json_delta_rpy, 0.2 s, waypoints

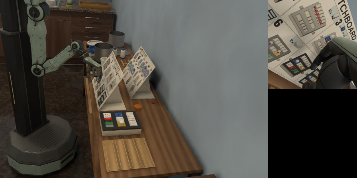R 450 120 142, 25 -32 -91, 83 56 3, 21, tips 19 28 149, 20 84 150, 8 52 90, -13 49 80. Base. Camera 1351 -1033 927, -39 78 -49, 85 51 12

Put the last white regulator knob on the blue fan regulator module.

{"arm": {"position": {"x": -54.9, "y": 57.7, "z": -0.8}, "rotation": {"roll": 0.3, "pitch": 0.4, "yaw": 0.2}, "thumb": {"thumb_x": 0.7, "thumb_y": 0.1, "thumb_z": -0.1}, "index": {"index_x": -0.2, "index_y": 0.4, "index_z": 0.0}, "middle": {"middle_x": 0.7, "middle_y": 0.0, "middle_z": -0.1}, "ring": {"ring_x": 0.0, "ring_y": 0.0, "ring_z": 0.4}}, "base": {"forward": 0.0, "left": 0.0, "turn_left": 0.1}}
